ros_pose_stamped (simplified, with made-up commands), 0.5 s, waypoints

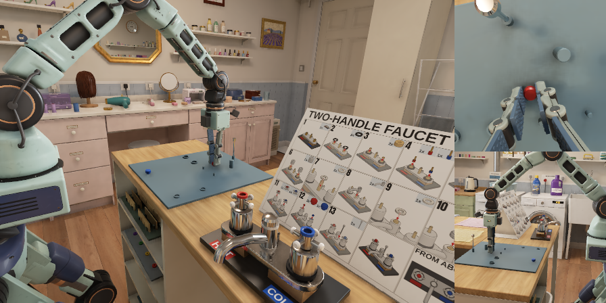R 575 78 36, 1 0 -100, 9 -100 0, 17. Base. Camera 90 -685 362, 55 77 -31, 82 -57 3
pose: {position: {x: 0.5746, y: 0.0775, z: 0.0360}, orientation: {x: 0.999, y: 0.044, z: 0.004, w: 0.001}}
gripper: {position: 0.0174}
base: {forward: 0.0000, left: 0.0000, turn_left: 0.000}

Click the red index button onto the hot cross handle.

pose: {position: {x: 0.5700, y: 0.0673, z: 0.0664}, orientation: {x: 0.999, y: 0.045, z: 0.004, w: 0.001}}
gripper: {position: 0.0081}
base: {forward: 0.0000, left: -0.0001, turn_left: 0.000}
